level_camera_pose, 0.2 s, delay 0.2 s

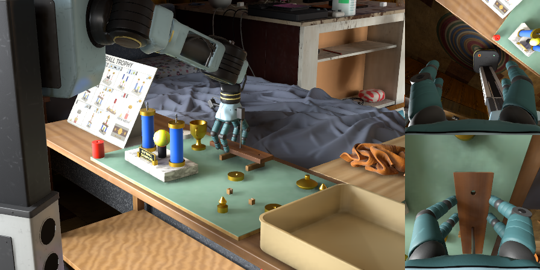R 81 598 1717, 0 100 0, 73 0 68, 49, tips 19 -31 130, 19 34 131, -19 33 131, -19 -32 131. L -489 210 1751, 0 100 0, 95 0 -32, 112, tips 19 66 131, 19 -66 131, -19 -66 131, -19 66 131. Base. Camera 654, 0 31 95, 100 0 0
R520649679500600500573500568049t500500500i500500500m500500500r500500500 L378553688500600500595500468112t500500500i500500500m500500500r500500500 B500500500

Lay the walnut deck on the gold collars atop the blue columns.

R505631677500600500575500566034t500526492i500460485m500459484r500539483
